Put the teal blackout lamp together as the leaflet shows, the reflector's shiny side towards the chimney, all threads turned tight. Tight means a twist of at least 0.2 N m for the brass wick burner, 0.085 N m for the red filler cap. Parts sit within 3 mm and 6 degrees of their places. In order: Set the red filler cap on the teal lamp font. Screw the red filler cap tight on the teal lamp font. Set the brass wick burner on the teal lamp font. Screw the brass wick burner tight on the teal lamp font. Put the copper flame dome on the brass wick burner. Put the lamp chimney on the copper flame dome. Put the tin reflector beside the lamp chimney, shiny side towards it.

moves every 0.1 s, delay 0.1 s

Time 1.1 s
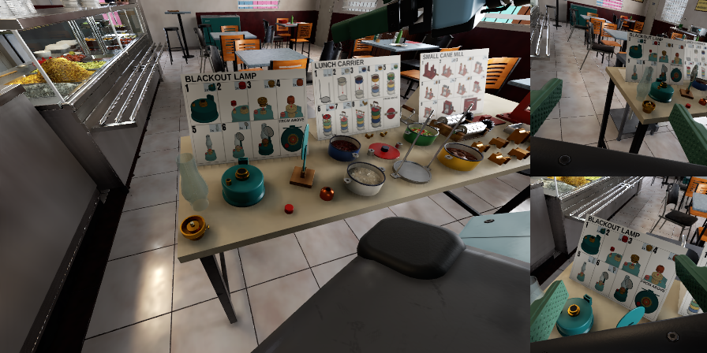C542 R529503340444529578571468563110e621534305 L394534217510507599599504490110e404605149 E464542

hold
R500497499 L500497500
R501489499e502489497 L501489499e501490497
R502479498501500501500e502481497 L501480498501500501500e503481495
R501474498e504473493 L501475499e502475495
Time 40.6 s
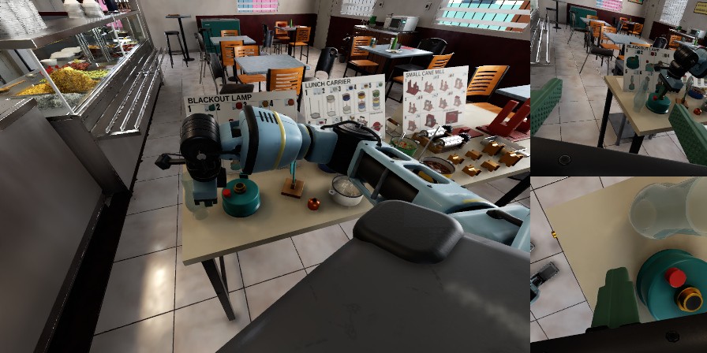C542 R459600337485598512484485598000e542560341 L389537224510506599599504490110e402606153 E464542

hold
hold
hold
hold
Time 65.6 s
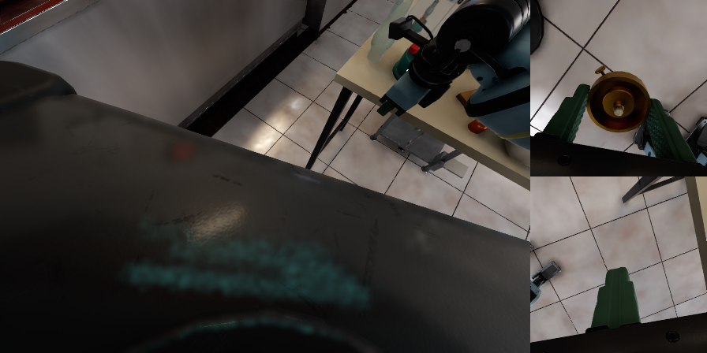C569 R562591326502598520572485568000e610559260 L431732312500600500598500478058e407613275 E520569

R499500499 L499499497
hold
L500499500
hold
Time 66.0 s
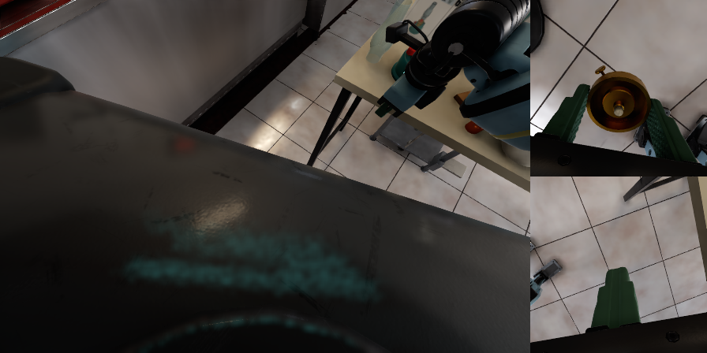C569 R563593327502598519572485568000e610560261 L431734312500600500598500478058e408614276 E520569

L500499501
R502498500500501500510 L501498502
R506493498503507502507 L506488504501500501500
R512488496506514504506 L513476506502500502500
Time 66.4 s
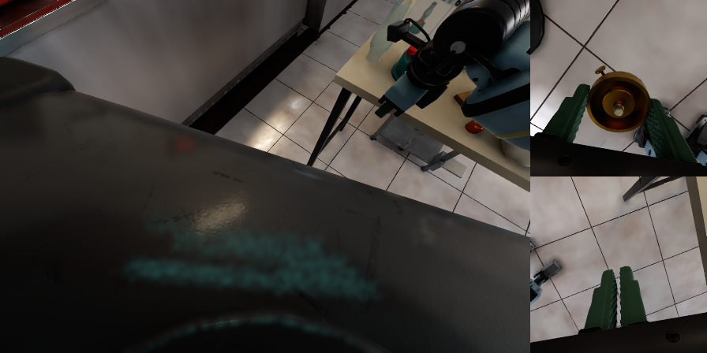C569 R563593327502598520573485567010e610559260 L431733312500600500598500478058e408614276 E520569

R518482493509520505500 L520464509502500503500
R523479491511525506507 L525454512503501503500
R525477490513528507500 L528447514504501503500
R526476490513528507508 L530445514504501503500
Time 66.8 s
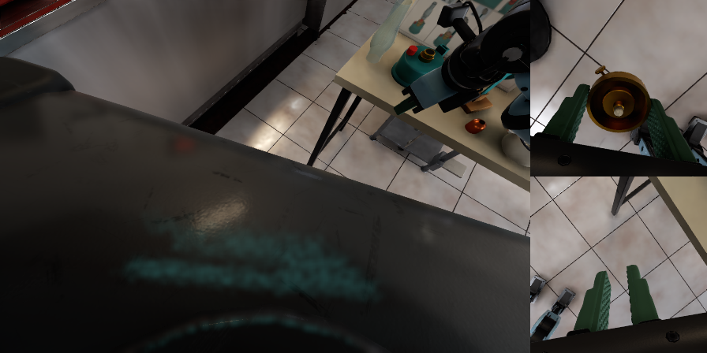C569 R570586324502595531589484542019e617559253 L439718315496600504597504477058e399610275 E520569

R526475490512528507500 L530443515503501503500
R527476490512528507507 L530443515503501502500
R526476490512528506500 L529442515503502501500
R524478490511525506500 L529442515504502501500
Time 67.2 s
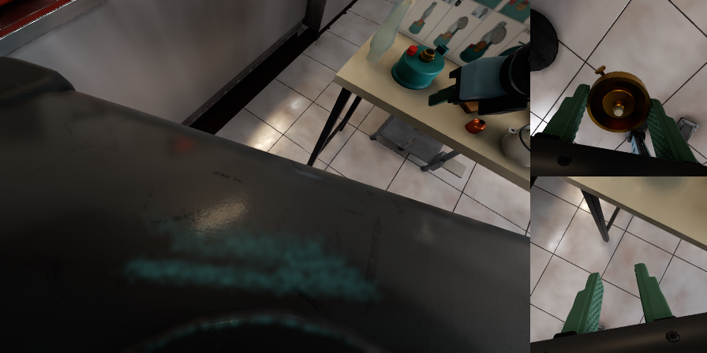C569 R583574319511587548599492492034e623558242 L453690322493599511597510476058e395607279 E520569

R519483493509519504500 L528442515504502500500
R514489495506514503500 L529441515504502499500
R506494498 L528440515504503499500e509490527
R502498500501502500503 L527441514504503498500e508483535
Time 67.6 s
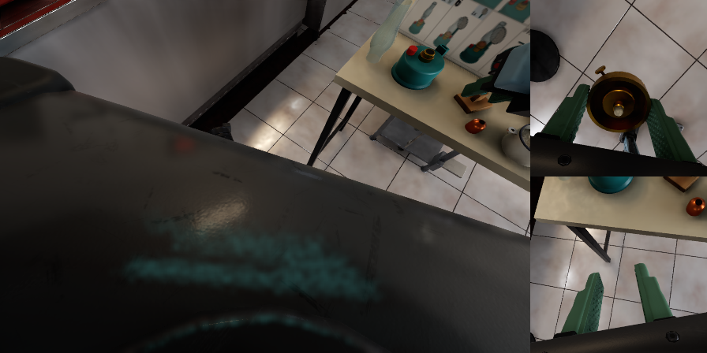C569 R591568316519582554594500466034e626557236 L465664328494598517596511474058e397605286 E520569

L526441514504504497500e507477538
L526439514505505496500e506470542
L525439513505505495500e507469539
L523439512506505494500e508468535
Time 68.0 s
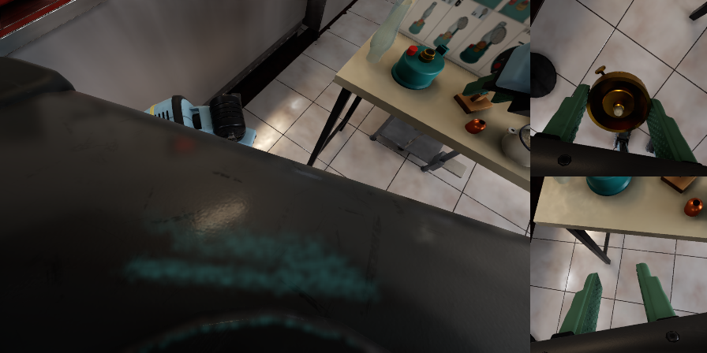C569 R591568316520582554594500465037e626557236 L476638334499597526594509468058e400595302 E520569

L523437512507507494500e509471529
L523437511508508493500e509471525
L523436510509509492500e507469524
L521437510510510491500e506471520
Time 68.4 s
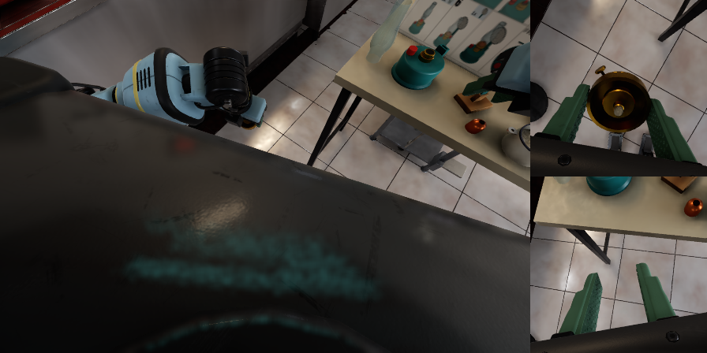C569 R591568316520582554594500466037e626557236 L486610338512593536591504459058e404582315 E520569

L517444508510510492500
L514450506509509492500
L511463504507507494500
L507476502505505496500
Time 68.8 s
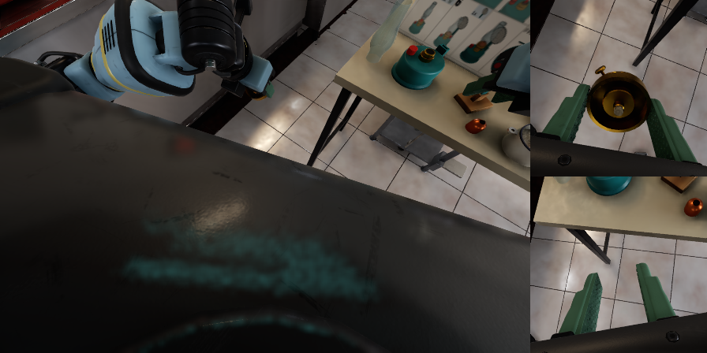C569 R591567316520582554594500466037e626557236 L493587341529584545584500446058e406572322 E520569

L503488501
L501496500501501499500
hold
L500500500
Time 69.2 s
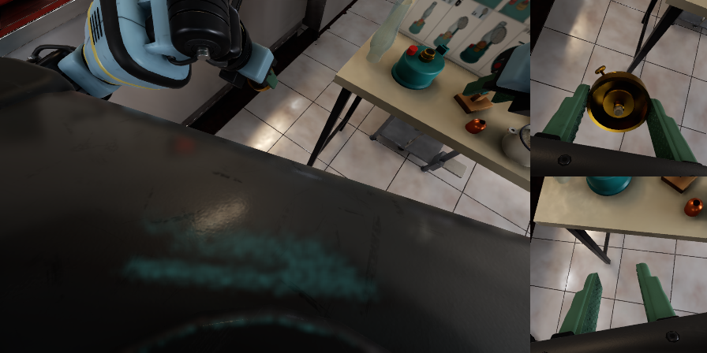C569 R591567316520582554594500466037e626557236 L494582341532582547583500444058e406570323 E520569

E499498
E487483
E464455
E441427
E429412
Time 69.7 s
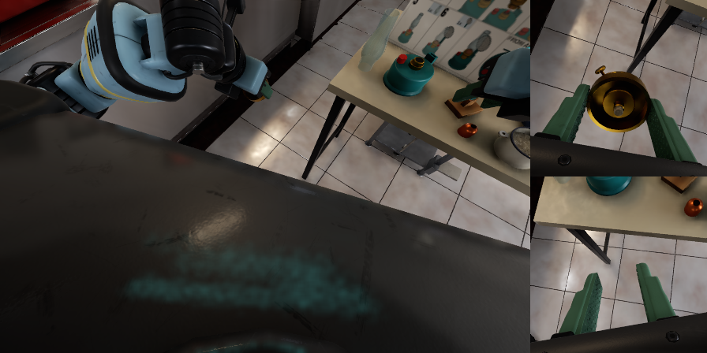C565 R587568320517582555596500470037e626557241 L489583340530582548585500448058e402571317 E517565

E436419
E457446
hold
hold
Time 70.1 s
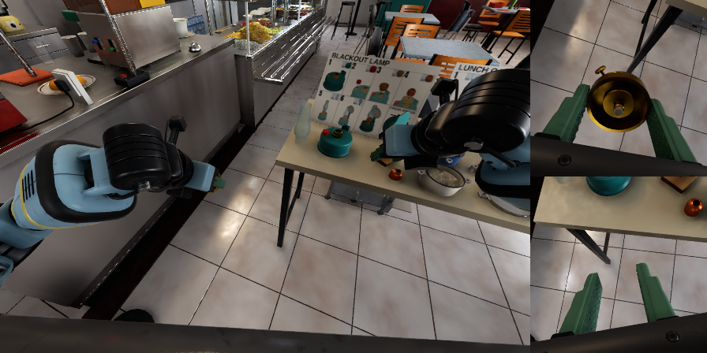C546 R561574336502582558600500497037e620563271 L461589330516582555596500472058e383576284 E502545

hold
hold
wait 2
B501500500
B506498496
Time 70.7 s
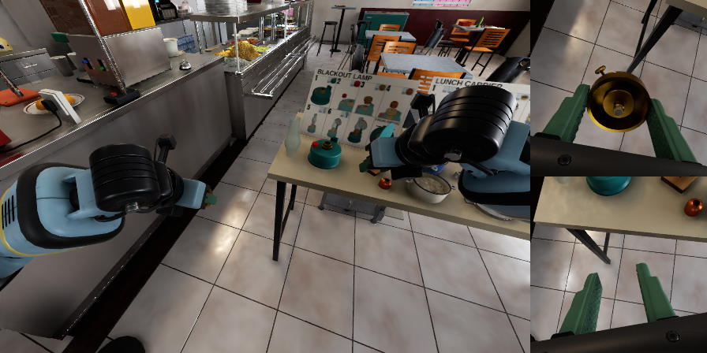C544 R558575338500582558600500500037e619564274 L458590328514582555597500475058e382577281 E500543

R500500500 B515493489
B526488481
B537484475
B546480469
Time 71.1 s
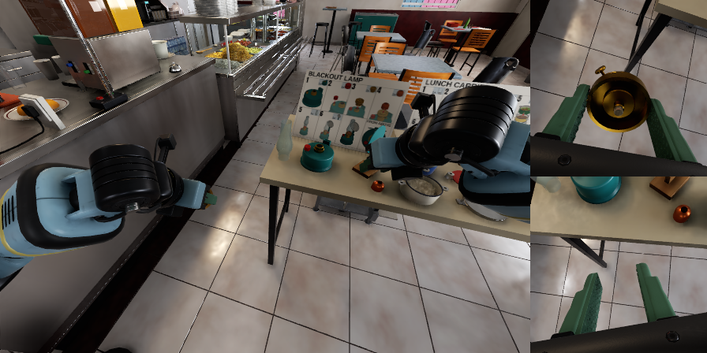C544 R558574338500581558600500500037e618564274 L459589328515582556597499475058e381577278 E500543

R500502502499500500500 B552477464
B555475461
R501500500 B558474459
B558474459
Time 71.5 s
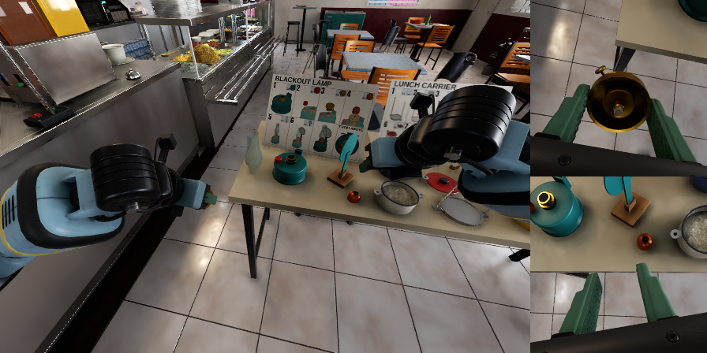C544 R558575337500582557600500500037e617564273 L458590328515582555597500475058e380577276 E500543

B556474460
B552476463
L500499498501500500500 B546479467
B538483472
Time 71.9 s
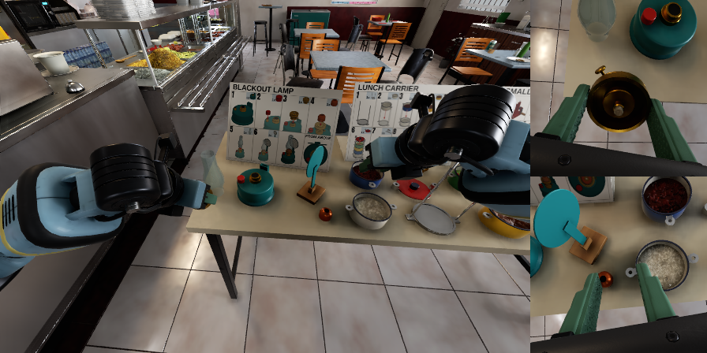C544 R558575337500582557600500500037e617564273 L458590328514582555597500475058e380577276 E500543

B530487478
B520491486
B509496494
hold
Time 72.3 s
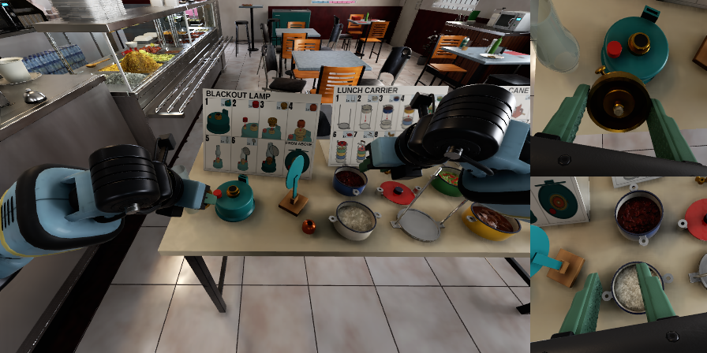C544 R558575337500582557600500500037e618564273 L458590328514582555597500475058e381577279 E500544

hold
hold
hold
hold
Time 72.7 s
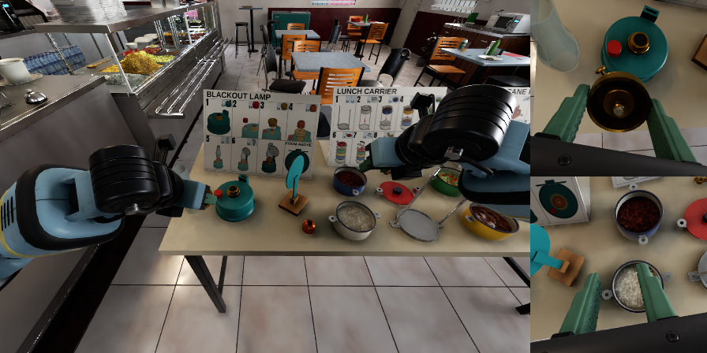C544 R558574338500582557600500500037e619564275 L458590328515582556597500475058e382577281 E500543

hold
hold
L503495505496498499500
L508490512492495498500
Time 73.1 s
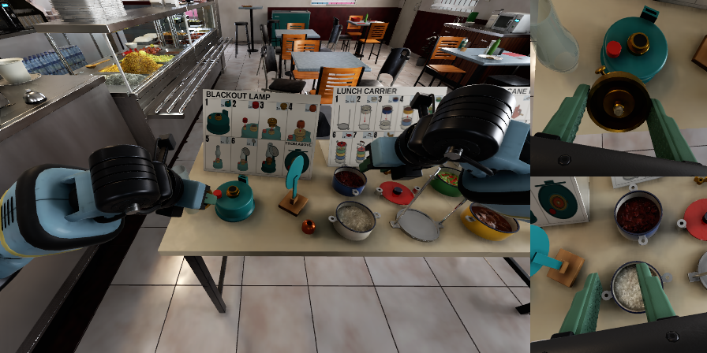C544 R558574338500582557600500500037e619564275 L458590328514582555597499476058e382577281 E500543

L513487521487491497500e523481525
L516488529484486496500e525470529
L516494535481481495500e529464529
L516504536480478496500e531466526
